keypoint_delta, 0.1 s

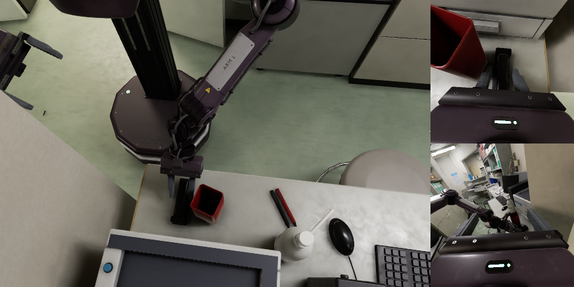R -381 496 371, 89 12 -44, -46 24 -86, 110. L -135 850 218, -10 74 -67, -99 0 14, 46. Camera 902, -4 91 40, 100 4 0

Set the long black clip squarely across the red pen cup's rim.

R500500499500500500500500500 L499514494501500499501500499
